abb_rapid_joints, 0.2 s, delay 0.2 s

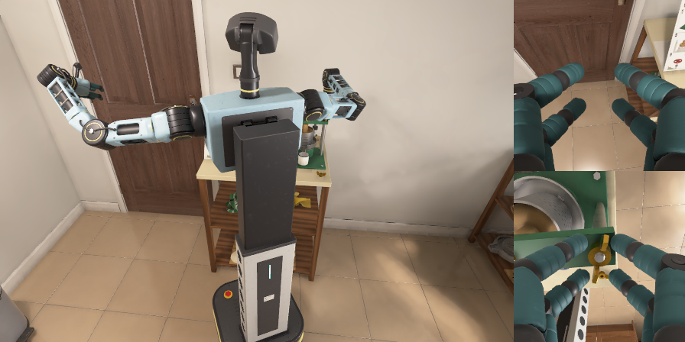R joints 35 70 -19 74 -111 101 -68, 448 -558 255, 0 0 -100, -50 -87 0, 19, tips 19 -17 131, 19 17 131, -19 17 131, -19 -17 132. L joints 50 68 -4 64 -83 87 -136, 551 534 476, 70 -44 -56, -53 -85 0, 25, tips 19 20 131, 19 -21 131, -19 -21 131, -19 20 131. Torso joints 848. Base. Camera -848 289 907, 78 -27 -56, -33 -94 0
T_ROB_R: MoveAbsJ [34.8,69.6,-19.2,74.4,-111.0,101.1,-68.2], vmax, fine, tool0;
T_ROB_R: g_MoveTo 18.7;
T_ROB_R: Set_thumb [18.6,-17.4,131.1];
T_ROB_R: Set_index [18.6,17.4,130.9];
T_ROB_R: Set_middle [-18.6,16.7,131.3];
T_ROB_R: Set_ring [-18.6,-17.3,131.6];
T_ROB_L: MoveAbsJ [49.8,68.4,-4.3,63.8,-83.4,86.8,-136.3], vmax, fine, tool0;
T_ROB_L: g_MoveTo 24.9;
T_ROB_L: Set_thumb [18.8,20.4,131.1];
T_ROB_L: Set_index [18.6,-20.7,131.2];
T_ROB_L: Set_middle [-18.6,-20.6,131.1];
T_ROB_L: Set_ring [-18.6,20.2,130.7];
Set_torso [848.4];
Set_base [0.0,0.0,0.0];

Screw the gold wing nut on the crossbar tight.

T_ROB_R: g_MoveTo 3.9;
T_ROB_R: Set_thumb [18.6,-8.4,131.0];
T_ROB_R: Set_index [18.6,11.5,130.7];
T_ROB_R: Set_middle [-18.6,7.8,131.1];
T_ROB_R: Set_ring [-18.6,-12.6,130.5];
T_ROB_L: g_MoveTo 24.3;
T_ROB_L: Set_thumb [18.7,20.7,130.8];
T_ROB_L: Set_index [18.6,-21.0,130.5];
T_ROB_L: Set_middle [-18.6,-21.3,130.7];
T_ROB_L: Set_ring [-18.6,20.5,130.6];
Set_base [0.1,-0.1,0.0];
